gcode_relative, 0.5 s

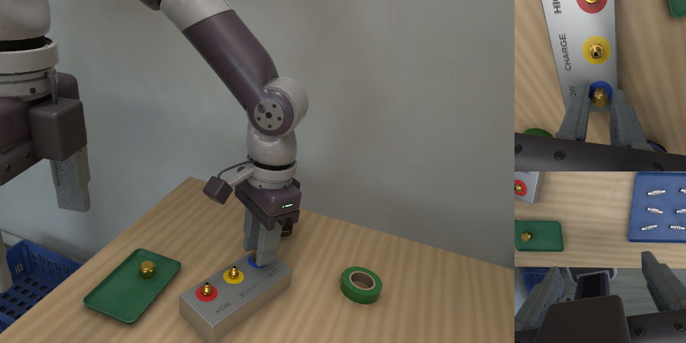R 427 -155 224, 0 0 -100, 0 -100 0, 94. L 595 72 60, 0 0 -100, -64 76 0, 26. Camera 629 -383 434, -10 88 -47, 98 16 10

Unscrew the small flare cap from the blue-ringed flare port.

T2 G91 G1 X0.2 Y-0.2 Z0.0 A-0.1 B-0.5 C-64.3 S26.4
